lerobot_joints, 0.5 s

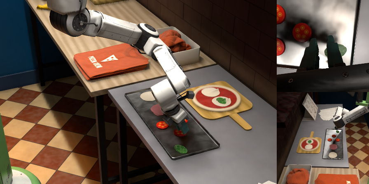R joints -43 64 107 113 -35 -95 70, 737 -63 80, 37 26 -89, 58 -82 1, 20. Torso joints 520. Base. Camera 566 -1520 1128, 0 86 -52, 100 -1 -1
{"j1.pos": -43.2, "j2.pos": 64.4, "j3.pos": 107.1, "j4.pos": 113.0, "j5.pos": -34.8, "j6.pos": -94.8, "j7.pos": 69.8, "grip.pos": 22, "t1.pos": 519.8, "forward.pos": 0.0, "left.pos": 0.0, "turn_left.pos": 0.0}

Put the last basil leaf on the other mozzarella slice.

{"j1.pos": -35.3, "j2.pos": 59.8, "j3.pos": 105.6, "j4.pos": 114.1, "j5.pos": -33.5, "j6.pos": -102.4, "j7.pos": 62.5, "grip.pos": 22, "t1.pos": 519.9, "forward.pos": 0.1, "left.pos": 0.1, "turn_left.pos": 0.0}
